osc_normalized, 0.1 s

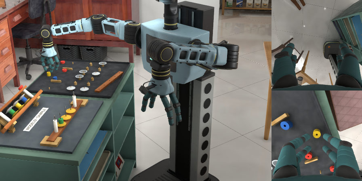R 293 -721 44, 0 0 -100, 18 -98 0, 32, tips 19 -24 131, 19 24 131, -19 24 131, -19 -24 131. L 519 402 277, 0 0 -100, 0 -100 0, 112, tips 19 66 131, 19 -66 131, -19 -66 131, -19 66 131. Base. Camera 1387 1266 947, -59 -68 -43, -74 67 -2

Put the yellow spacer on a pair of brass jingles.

[0.000, 0.000, 0.000, 0.000, 0.000, 0.000, 0.43, 0.000, 0.000, 0.000, 0.000, 0.000, 0.000, 0.000, 0.000, 0.000, 0.000, 0.000, 0.000, 0.000, 0.000, 0.000, 0.000, 0.000, 0.000, -1.00, 0.000, 0.000, 0.000, 0.000, 0.000, 0.000, 0.000, 0.000, 0.000, 0.000, 0.000, 0.000, 0.000, 0.000, 0.000]
